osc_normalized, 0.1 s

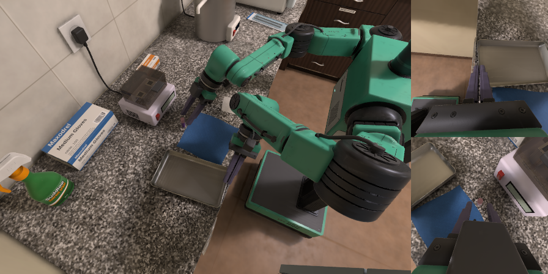R 560 214 911, 36 42 -83, 77 -63 1, 36. L 349 353 888, 8 65 -75, 98 11 19, 2. Camera 323 575 1485, 22 -47 -86, -91 -42 0

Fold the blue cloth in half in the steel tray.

[-0.057, -0.033, 0.013, -0.036, 0.016, 0.092, 0.10, 0.000, 0.000, 0.000, 0.000, 0.000, 0.000, 1.00]
